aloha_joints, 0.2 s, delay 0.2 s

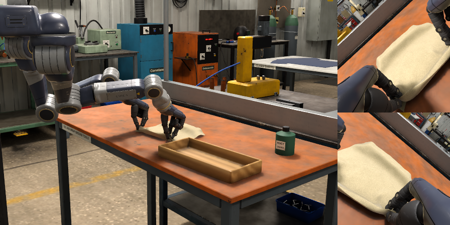R joints -61 54 83 91 -26 -70 -44, 545 -68 24, -1 7 -100, 96 28 1, 0, tips 15 37 125, 23 47 125, 5 47 126, -10 43 56, -22 42 51. L joints 35 29 -64 102 7 -81 35, 505 108 22, 1 -3 -100, -100 1 -1, 0, tips 15 -37 125, 24 -47 125, 8 -48 126, -10 -43 56, -22 -42 51. Torso joints 603. Base. Camera -252 -1469 499, 48 85 -23, 87 -49 0
[0.613, 0.497, -1.124, 1.786, 0.124, -1.418, 0.614, 0.00, 0.015, -0.037, 0.125, 0.024, -0.047, 0.125, 0.008, -0.048, 0.126, -0.010, -0.043, 0.056, -0.022, -0.042, 0.051, -1.072, 0.950, 1.457, 1.587, -0.448, -1.229, -0.768, 0.00, 0.015, 0.037, 0.125, 0.023, 0.047, 0.125, 0.005, 0.047, 0.126, -0.010, 0.043, 0.056, -0.022, 0.042, 0.051, 0.603, 0.000, 0.000, 0.000]

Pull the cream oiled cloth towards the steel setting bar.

[0.611, 0.497, -1.122, 1.761, 0.124, -1.394, 0.611, 0.00, 0.016, -0.054, 0.119, 0.022, -0.040, 0.121, 0.005, -0.039, 0.121, -0.010, -0.043, 0.056, -0.021, -0.041, 0.051, -1.057, 0.945, 1.456, 1.559, -0.442, -1.210, -0.767, 0.00, 0.017, 0.052, 0.119, 0.020, 0.039, 0.122, 0.005, 0.039, 0.120, -0.010, 0.043, 0.056, -0.022, 0.042, 0.051, 0.603, 0.000, 0.000, 0.000]
